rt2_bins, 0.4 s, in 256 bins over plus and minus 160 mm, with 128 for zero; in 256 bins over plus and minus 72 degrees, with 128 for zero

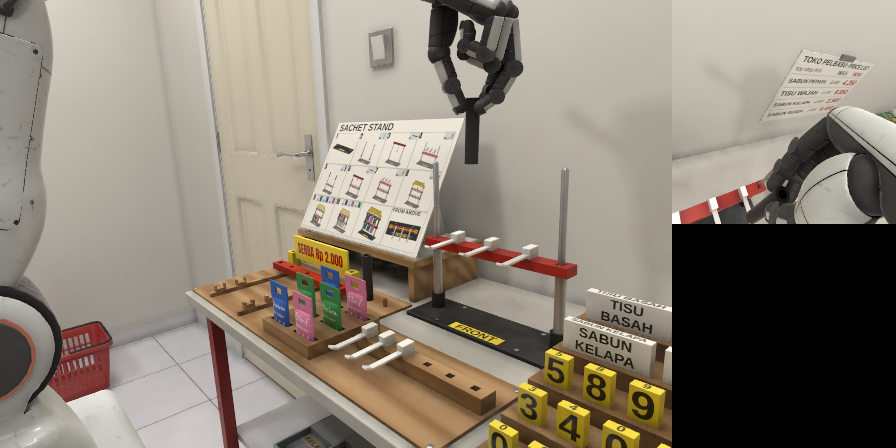R 677 -56 381, 8 7 -99, 64 -77 0, 8, tips 21 51 176, 33 80 178, 8 79 178, -14 61 79, -31 59 72. Base. Camera 89 -515 376, 57 79 -22, 80 -60 -7

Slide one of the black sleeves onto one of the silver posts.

0 161 70 132 128 128 128 255 128 128 128 128 128 128 128 128 128 128 128 128 128 128 128 128 128 128
